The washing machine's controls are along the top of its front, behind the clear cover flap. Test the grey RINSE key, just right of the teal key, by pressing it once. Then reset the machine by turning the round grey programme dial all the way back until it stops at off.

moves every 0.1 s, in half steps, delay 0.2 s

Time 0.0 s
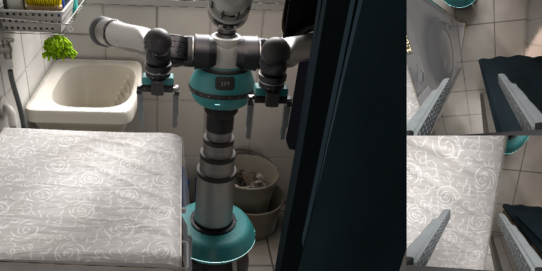C530 R476660543499600500600501503080e433611593 L548658529500600501600500504080e589609581

hold
R513510510500500504500
R532526525496500511500
R551542539494502518500
R563552546492502521500
R569556549493502524500
R569556552493502524500e569480461
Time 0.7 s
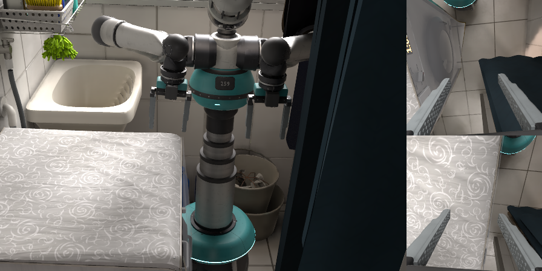C530 R487669551485599495599515502080e437609590 L548658529500600501600500504080e589609581

R571556553491502523500e583480460
R569554552491502523500e599486458
R569554552494502522500e612496459
R569554552494502522500
R561548547493502519500
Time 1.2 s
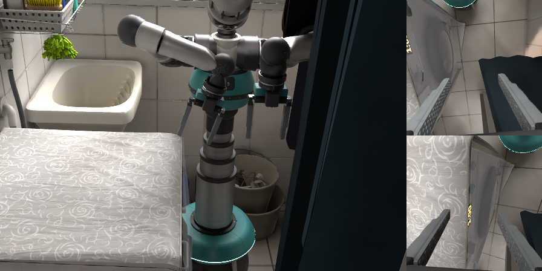C530 R504683564465593489594535499080e462605579 L548658529500600501600500504080e589609581

R548536537494502515500
R530522524497500510500
R513510510
hold
hold
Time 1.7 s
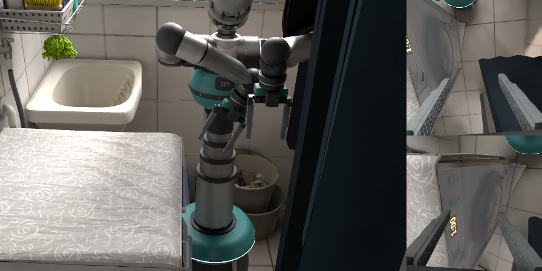C530 R516691572453587485588547497080e484608575 L548658529500600501600500504080e589609581

hold
hold
hold
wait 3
R497522505492498502500
R496544511483498506500
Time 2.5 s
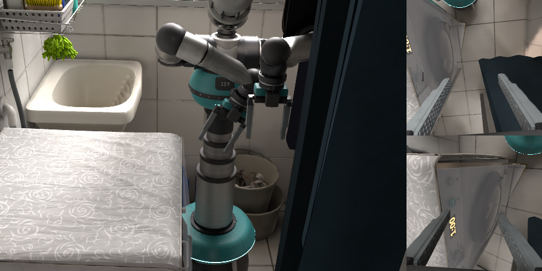C530 R515691572454587485589546497080e483608575 L548658529500600501600500504080e589609581

R494560518476496509500
R492568518472494509500
R489568519472494509500
R485562517473494510500e563562495
R474548513480494507500e533558491
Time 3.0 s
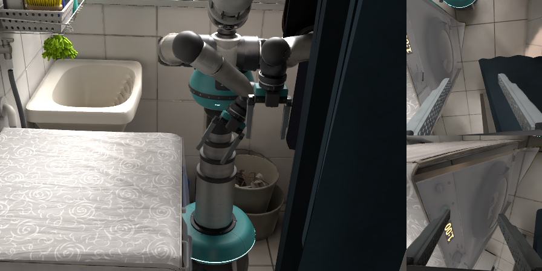C530 R513708576448577462585552489080e499616575 L548658529500600501600500504080e589609581

R463532508486496504500e501544487
R459514504e476530486
R465504500e468514488
R479500500
hold
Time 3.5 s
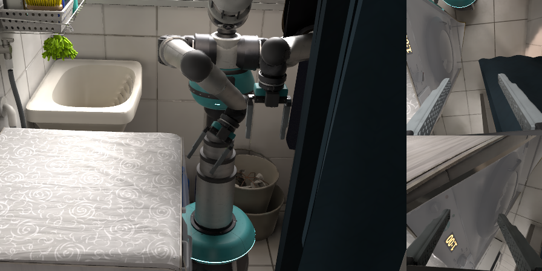C530 R504714578447572455584553486080e499626571 L548659529500600501600500504080e590609581

hold
hold
hold
R497500501
R494500499
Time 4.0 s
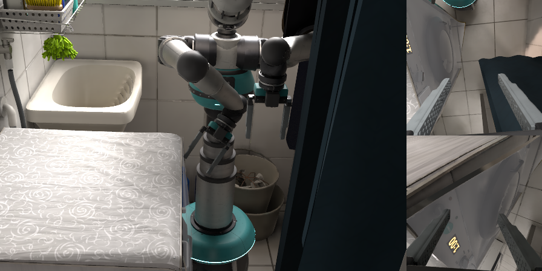C530 R504714578447572455584553486080e498626571 L548658529500600501600500504080e589609581

R491500499
R491500499
R491500499
R493500500
R493500500
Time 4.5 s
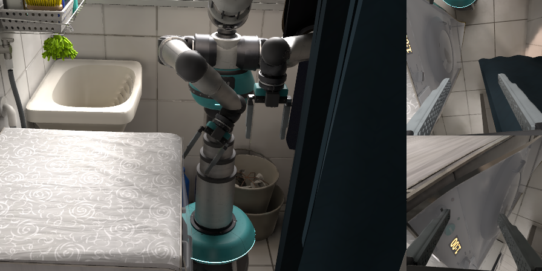C530 R502714578447572455584553486080e497626571 L548658529500600501600500504080e589609581

R491500499
R491500499
R491500499
R489502498
R500500500
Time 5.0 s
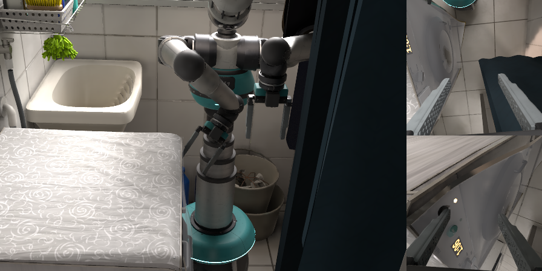C530 R500714578447572455584553487079e496625571 L548658529500600501600500504080e589609581

hold
hold
hold
hold
hold
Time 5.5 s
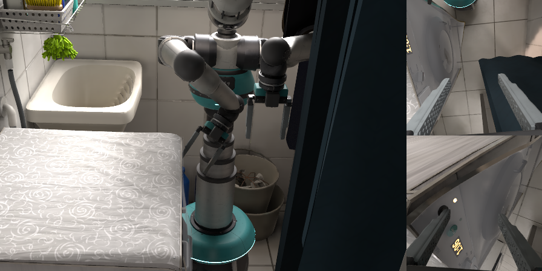C530 R501714578447572455584553486079e496626571 L548658529500600501600500504080e589609581

R513502501
R529502503
R537500503
R536500502
R522500499
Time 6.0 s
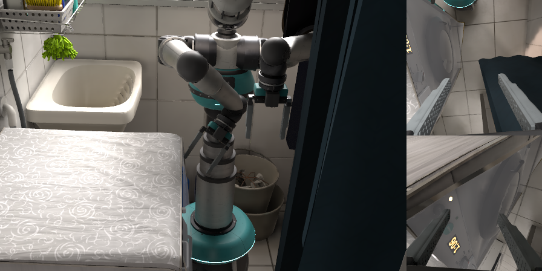C530 R506714578447572455584553486080e500627572 L548658529500600501600500504080e589609581

hold
hold
R500500500
hold
hold
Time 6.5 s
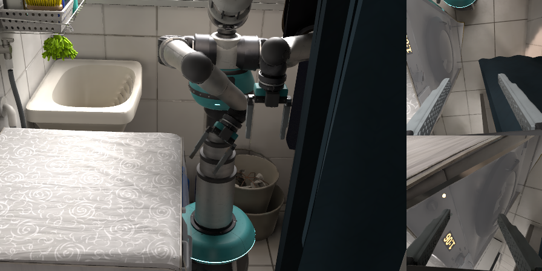C530 R509714578447572455584553486080e501627572 L548658529500600501600500504080e589609581

R500500484492502498500
R502502464482502494500
R503504446475502492500
R503504435468502491500
R505502431467502490500
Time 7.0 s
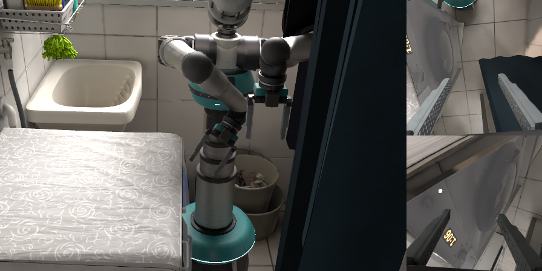C530 R509715569449567446585547478080e502627572 L548658529500600501600500504080e589609581

R505502431468502488500e490524494
R504502433468502488500e484530491
R501502434467502490500e496524495
R504500433467502490500
R504502433467502490500e499526497
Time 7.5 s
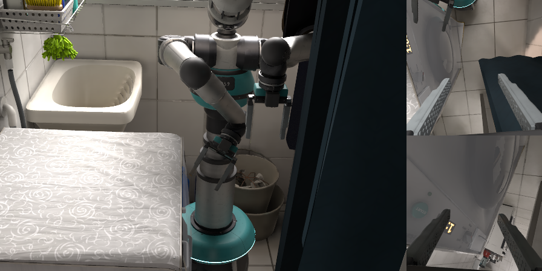C530 R510715553453554430588531465080e501632571 L548658529500600501600500504080e589609581

R503500432467502490500e490536494
R501502434467502490500e493538496
R503502435467502490500e500534500 Le499502502
R504502438468502488500
R502498445471500490500e497532501
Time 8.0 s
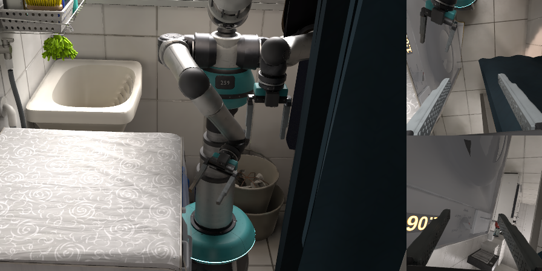C530 R511716535455534417589510456080e500641570 L548659529500600501600500504080e590609581

R503500460478500494500e493534500
R500500477489500496500e489520498
R501500491497500498500e494508499
hold
hold
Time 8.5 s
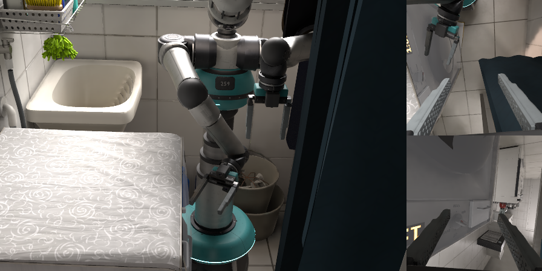C530 R511715525456522413589497455080e499647570 L548658529500600501600500504080e589609581

hold
hold
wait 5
R500500496
R500500479
R500500461
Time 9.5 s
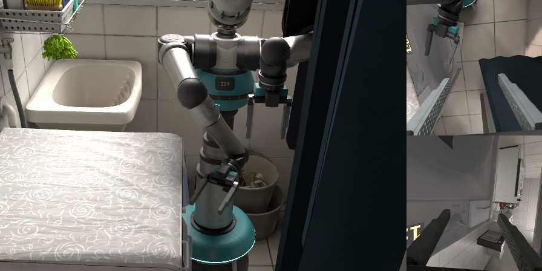C530 R511715525456522413589498455080e499647570 L548658529500600501600500504080e589609581

R501500447
R500500440500498500500e483512497
R498500443e479514497
R490500453e483508497
R486498473
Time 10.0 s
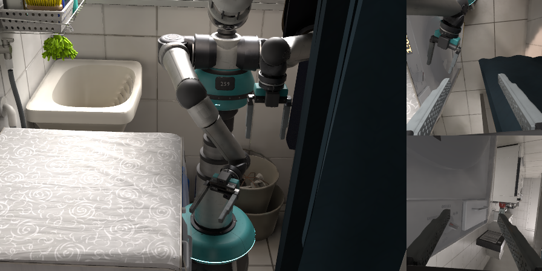C530 R511715513456522413589498455080e496649570 L548658529500600501600500504080e589609581

R477498491
R481492501
R486488501
R488484500
R490478501
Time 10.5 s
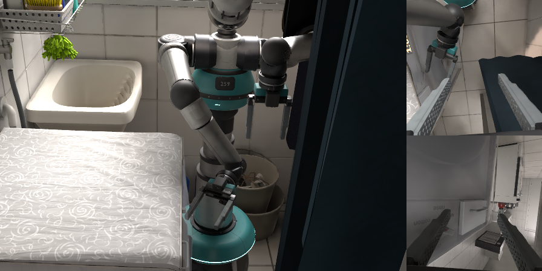C530 R508714508458522412590498456079e493647569 L548658529500600501600500504080e589609581

R490476501
R492478502
R494476503
R493474500
R492474498
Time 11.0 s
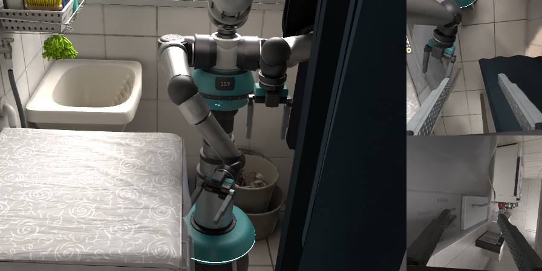C530 R507710509458523412590497456079e492643569 L548658529500600501600500504080e589609581

R493474496
R494472494
R493476492
R494482490
R495488488
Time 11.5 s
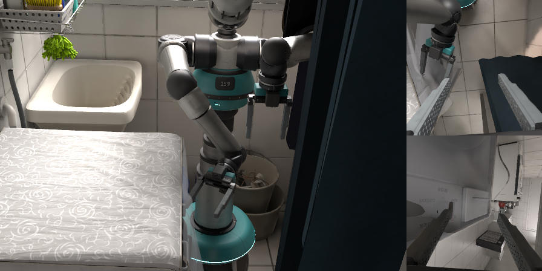C530 R507705509457523413589497455079e491639568 L548658529500600501600500504080e589609581

R495490488
hold
hold
hold
R506494501
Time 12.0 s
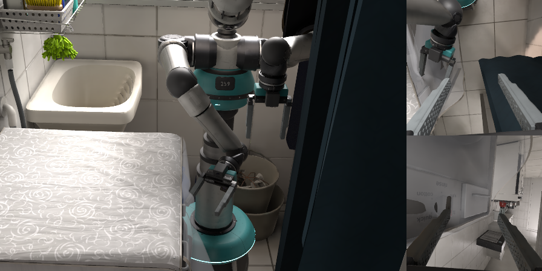C530 R508704509456523413589497455080e491638569 L548658529500600501600500504080e589609581

R521494512499498502500
R535496532502494501500
R543498553507492500500
R543498565510490499500
R539496569511488497500
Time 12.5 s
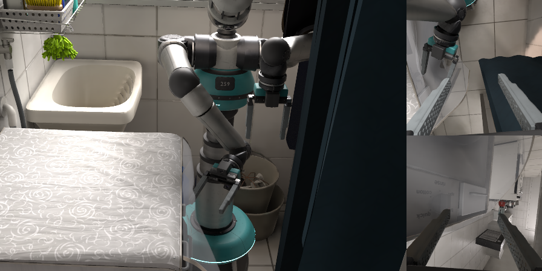C530 R514703515459525412590498457080e494637569 L548658529500600501600500504080e589609581

R532496560511490497500
R525498545508494498500
R515500522
hold
hold
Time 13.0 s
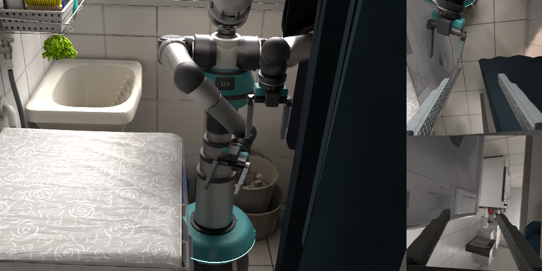C530 R522702528467532411593499464080e497634570 L548658529500600501600500504080e589609581

hold
hold
hold
hold
R499500502
